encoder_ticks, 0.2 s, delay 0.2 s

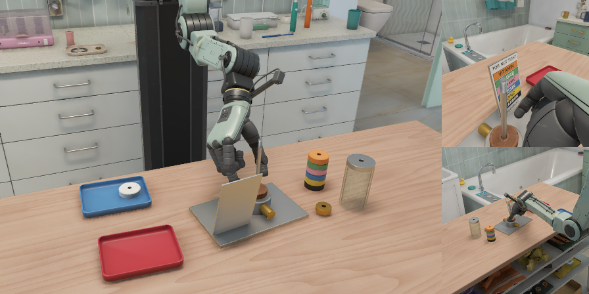R joints -4 14 84 -23 -57 78, 741 5 926, 44 29 -85, 54 -84 0, 41, tips 20 15 149, 20 98 150, 8 53 90, -14 48 80. Torso joints 769. Camera 1489 -292 1438, -84 26 -48, 28 96 3
2002,2212,3003,1788,1403,2932,41,20,15,149,20,98,150,8,53,90,-14,48,80,769

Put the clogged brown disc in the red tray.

1993,2232,2939,1768,1441,2965,41,20,15,149,20,98,150,8,53,90,-14,48,80,769
